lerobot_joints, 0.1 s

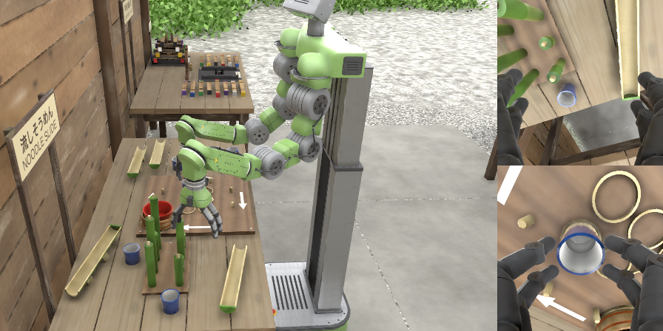R joints -11 0 38 68 130 135 11, 510 -113 84, 0 0 -100, -64 77 0, 51, tips 19 -33 147, 18 34 146, -18 34 146, -18 -34 147. L joints 35 1 71 45 74 -164 16, 461 459 238, 0 0 -100, -92 40 0, 124, tips 18 70 147, 18 -70 147, -18 -70 147, -18 70 147. Torso joints 716. Base. Camera 421 1646 1086, -9 -88 -47, -100 8 3
{"right_j1.pos": -11.1, "right_j2.pos": 0.2, "right_j3.pos": 38.0, "right_j4.pos": 68.2, "right_j5.pos": 129.8, "right_j6.pos": 134.7, "right_j7.pos": 11.2, "right_grip.pos": 41, "right_thumb_x.pos": 18.7, "right_thumb_y.pos": -33.3, "right_thumb_z.pos": 146.6, "right_index_x.pos": 18.4, "right_index_y.pos": 33.8, "right_index_z.pos": 146.2, "right_middle_x.pos": -18.4, "right_middle_y.pos": 33.9, "right_middle_z.pos": 146.3, "right_ring_x.pos": -18.4, "right_ring_y.pos": -33.9, "right_ring_z.pos": 146.5, "left_j1.pos": 34.6, "left_j2.pos": 1.3, "left_j3.pos": 71.3, "left_j4.pos": 45.5, "left_j5.pos": 74.4, "left_j6.pos": -164.0, "left_j7.pos": 16.5, "left_grip.pos": 99, "left_thumb_x.pos": 18.4, "left_thumb_y.pos": 70.2, "left_thumb_z.pos": 146.9, "left_index_x.pos": 18.4, "left_index_y.pos": -70.1, "left_index_z.pos": 147.0, "left_middle_x.pos": -18.4, "left_middle_y.pos": -70.1, "left_middle_z.pos": 147.0, "left_ring_x.pos": -18.4, "left_ring_y.pos": 70.1, "left_ring_z.pos": 147.0, "t1.pos": 716.3, "forward.pos": 0.0, "left.pos": 0.0, "turn_left.pos": 0.0}

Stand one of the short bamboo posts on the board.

{"right_j1.pos": -9.2, "right_j2.pos": -2.0, "right_j3.pos": 42.5, "right_j4.pos": 69.4, "right_j5.pos": 124.8, "right_j6.pos": 141.7, "right_j7.pos": 2.2, "right_grip.pos": 41, "right_thumb_x.pos": 18.7, "right_thumb_y.pos": -33.3, "right_thumb_z.pos": 146.6, "right_index_x.pos": 18.4, "right_index_y.pos": 34.5, "right_index_z.pos": 146.3, "right_middle_x.pos": -18.4, "right_middle_y.pos": 33.6, "right_middle_z.pos": 146.3, "right_ring_x.pos": -18.4, "right_ring_y.pos": -34.2, "right_ring_z.pos": 146.6, "left_j1.pos": 33.3, "left_j2.pos": 6.8, "left_j3.pos": 63.2, "left_j4.pos": 46.2, "left_j5.pos": 67.6, "left_j6.pos": -156.7, "left_j7.pos": -2.8, "left_grip.pos": 83, "left_thumb_x.pos": 18.4, "left_thumb_y.pos": 60.1, "left_thumb_z.pos": 146.8, "left_index_x.pos": 18.4, "left_index_y.pos": -58.5, "left_index_z.pos": 146.9, "left_middle_x.pos": -18.4, "left_middle_y.pos": -58.5, "left_middle_z.pos": 146.9, "left_ring_x.pos": -18.4, "left_ring_y.pos": 58.5, "left_ring_z.pos": 146.9, "t1.pos": 717.1, "forward.pos": -0.2, "left.pos": -0.1, "turn_left.pos": 0.0}
